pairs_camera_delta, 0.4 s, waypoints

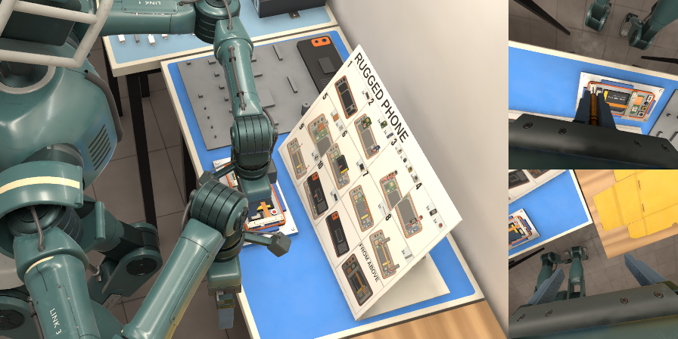R -51 177 1257, -2 61 79, 14 79 -60, 110. L -8 69 1552, -2 61 79, -27 -77 58, 12. Base. Camera 1360, 2 -61 -79

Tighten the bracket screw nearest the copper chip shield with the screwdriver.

R: position x=+0 y=+0 z=+0 | L: position x=-5 y=-13 z=+9 rotation rx=+1.0 ry=-26.5 rz=-34.3 grip=-12 | base forward=-1 left=+0 turn_left=+0.0
